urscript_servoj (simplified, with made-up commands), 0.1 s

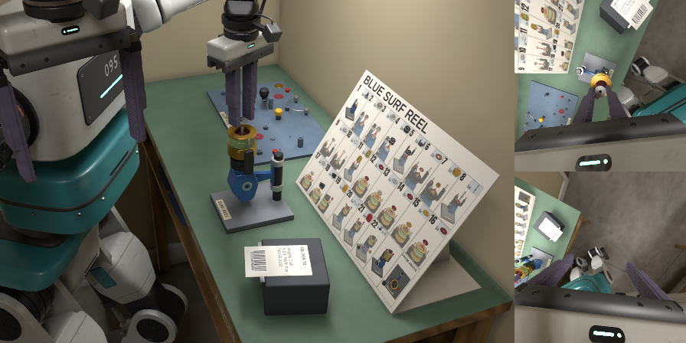R joints 163 62 -109 116 142 -115 100, 243 -279 405, 0 0 -100, -63 -78 0, 128. L joints 106 43 -81 124 111 -100 53, 333 150 230, 0 0 -100, -51 -86 0, 28. Torso joints 321. Base. Camera 552 -786 757, -16 81 -56, 98 20 1
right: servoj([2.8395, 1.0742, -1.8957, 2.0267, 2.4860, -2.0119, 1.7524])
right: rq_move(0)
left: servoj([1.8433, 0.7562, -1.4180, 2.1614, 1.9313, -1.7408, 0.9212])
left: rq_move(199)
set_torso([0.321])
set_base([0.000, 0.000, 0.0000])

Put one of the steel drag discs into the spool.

right: servoj([2.8397, 1.0748, -1.8954, 2.0263, 2.4870, -2.0120, 1.7525])
left: servoj([1.8374, 0.7485, -1.4200, 2.1644, 1.9235, -1.7292, 0.9356])
left: rq_move(255)
set_base([0.000, 0.000, 0.0002])
